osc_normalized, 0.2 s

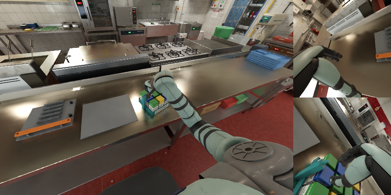R 510 -217 173, 18 -9 -98, 98 13 17, 36, tips 13 15 105, 18 64 105, 4 64 105. L 420 504 335, 0 0 -100, -77 -64 0, 81, tips 13 10 103, 18 -89 104, 3 -90 105. Base. Head -22 41. Camera 108 -31 568, 65 -28 -71, -37 -93 3

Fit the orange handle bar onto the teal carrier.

[0.000, 0.292, -0.005, 0.029, 0.055, -0.028, 0.10, 0.000, 0.000, 0.000, 0.000, 0.000, 0.000, 0.000, 0.000, 0.000, 0.000, 0.003, -0.001, 0.000, 0.000, 0.000, -1.00, 0.000, 0.000, 0.000, 0.000, 0.000, 0.000, 0.000, 0.000, 0.000, 0.000, 0.000, 0.000, 0.000, 0.000]
